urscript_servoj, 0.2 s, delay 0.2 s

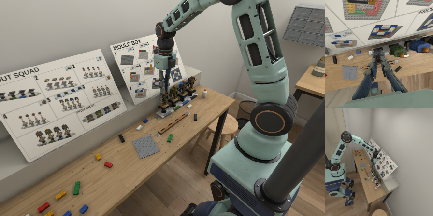R joints -13 26 -16 101 9 55 -14, 515 4 164, -1 1 -100, 12 -99 -1, 14. Torso joints 385. Base. Camera -67 512 635, 60 -51 -61, -64 -77 1
servoj([-0.2212, 0.4493, -0.2757, 1.7602, 0.1535, 0.9598, -0.2419])
rq_move(230)
set_torso([0.385])
set_base([0.000, 0.000, 0.0000])

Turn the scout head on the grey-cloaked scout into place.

servoj([-0.2162, 0.4681, -0.2719, 1.7560, 0.1582, 0.9558, -0.2458])
rq_move(211)
